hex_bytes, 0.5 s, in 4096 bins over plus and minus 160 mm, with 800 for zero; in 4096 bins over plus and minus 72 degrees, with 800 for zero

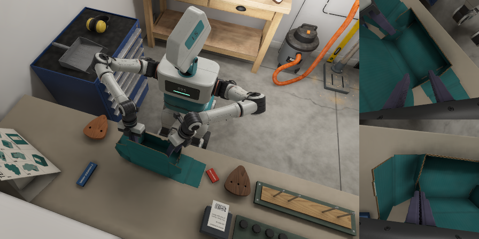R -202 1081 480, 4 94 -34, 92 -17 -36, 2. L -10 1015 431, -33 94 -14, 71 34 62, 50. Base. Camera 1151, 2 85 52, 100 -3 0

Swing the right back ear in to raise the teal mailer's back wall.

800800800800800800FFB6B48FE7FC6E86FF4E09BC800800800
